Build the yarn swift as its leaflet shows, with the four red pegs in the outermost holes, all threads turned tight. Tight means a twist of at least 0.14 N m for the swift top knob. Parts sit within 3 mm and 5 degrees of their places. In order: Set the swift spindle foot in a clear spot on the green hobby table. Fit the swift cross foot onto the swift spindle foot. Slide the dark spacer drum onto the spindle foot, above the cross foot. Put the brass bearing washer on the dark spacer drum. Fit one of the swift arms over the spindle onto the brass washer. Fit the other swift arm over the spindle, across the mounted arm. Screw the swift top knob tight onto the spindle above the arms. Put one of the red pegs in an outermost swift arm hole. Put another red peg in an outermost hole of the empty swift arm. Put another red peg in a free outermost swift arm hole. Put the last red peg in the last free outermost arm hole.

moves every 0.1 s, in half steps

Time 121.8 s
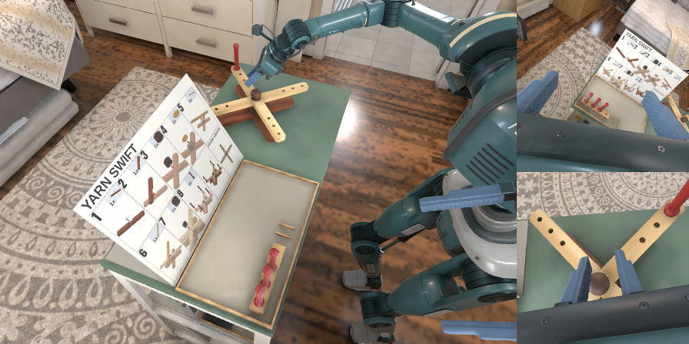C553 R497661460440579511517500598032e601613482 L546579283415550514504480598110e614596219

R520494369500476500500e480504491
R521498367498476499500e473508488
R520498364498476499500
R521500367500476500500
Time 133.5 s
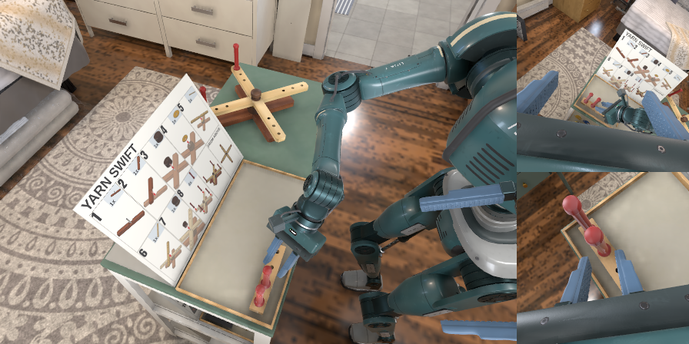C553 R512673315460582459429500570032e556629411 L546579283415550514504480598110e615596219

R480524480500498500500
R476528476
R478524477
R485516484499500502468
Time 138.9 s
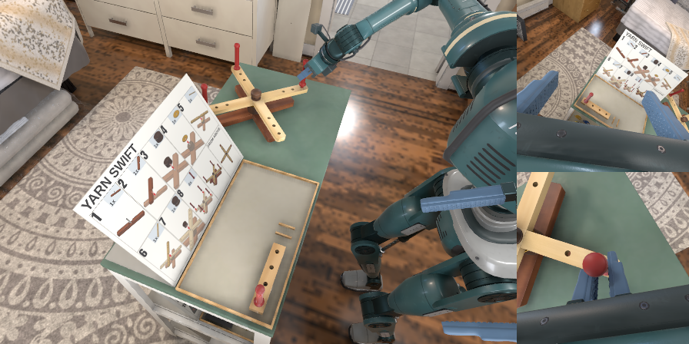C553 R540667476454582534560500580014e631599488 L546579283415550514504480598110e614596219

hold
R500506500
R500500500
R497498501498502499500
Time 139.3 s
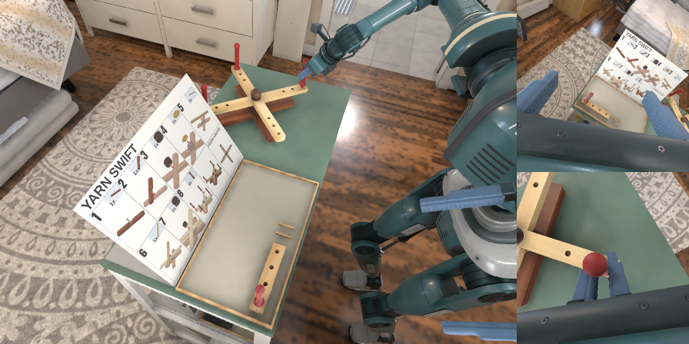C553 R540666476454582534560500580014e631599488 L546579283415550514504480598110e614596219

R497502503
R496504500
R497502497
R500502496
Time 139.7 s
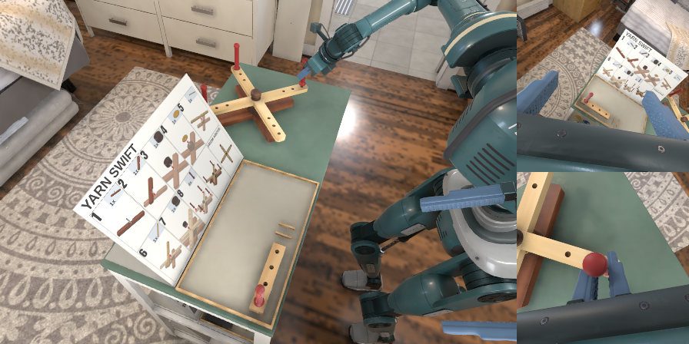C553 R540666477455582535561500579014e630599488 L546579283415550514504480598110e614596219

R502502496
R503502499
R503502503
R500502504
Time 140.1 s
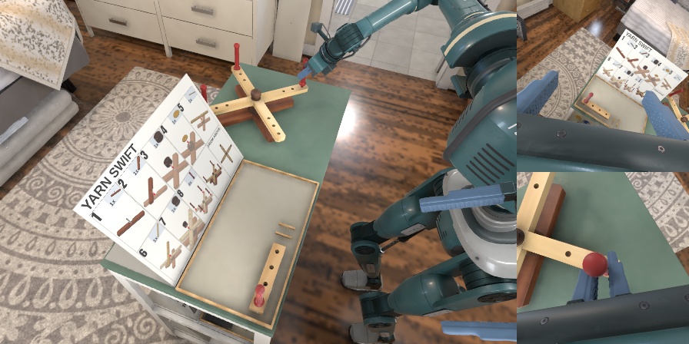C553 R540666477454582534561501580014e631599488 L546579283415550514504480598110e614596219

R497504503
hold
R499498497
R502500496
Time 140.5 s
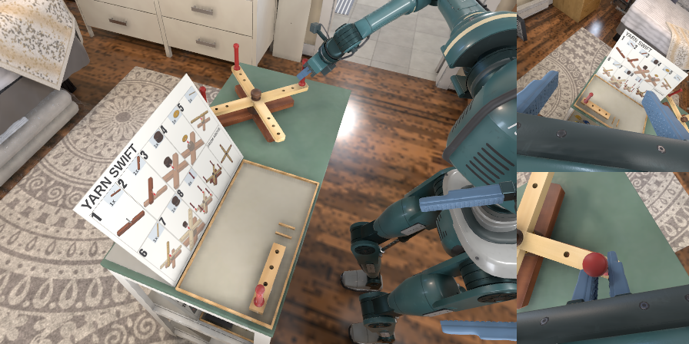C553 R540666477455582534561500580014e630599488 L546579283415550514504480598110e614596219

R501504498
R500506500
hold
R500502500
hold
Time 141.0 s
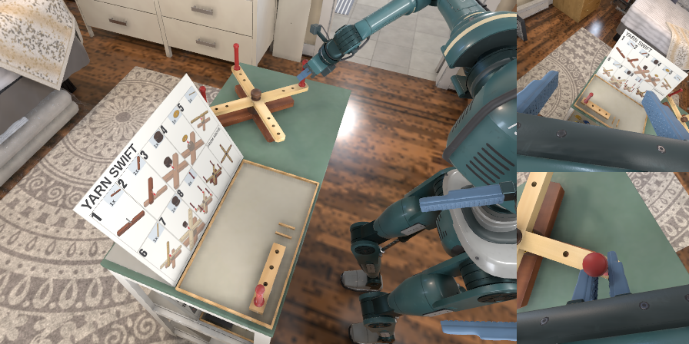C553 R540667476455582534561500580014e630599488 L546579283415550514504480598110e614596219

hold
hold
R500500500500500500518
hold
hold
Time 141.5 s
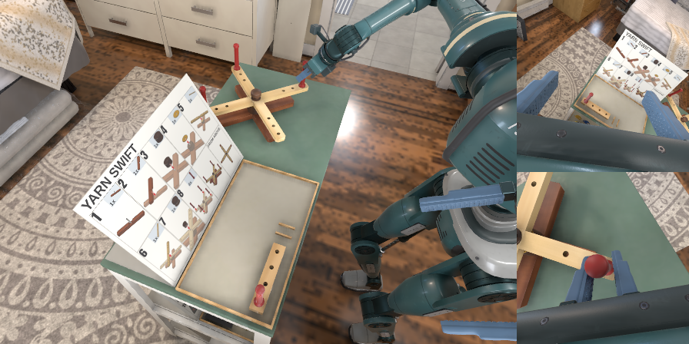C553 R540667476455582534561500580029e630599488 L546579283415550514504480598110e614596219

hold
hold
hold
R505498498
R512494492
